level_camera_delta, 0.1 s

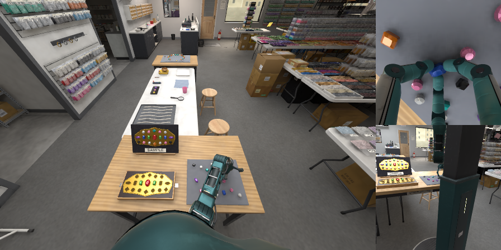R 225 818 363, 0 100 0, -81 0 -59, 19, tips 0 -17 151, 15 9 151, -15 9 152. Base. Head -19 45. Camera 833, 0 71 71, 100 0 0

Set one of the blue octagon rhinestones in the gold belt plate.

R495491499500500500485t500507497i492495496m510494495 B500500500
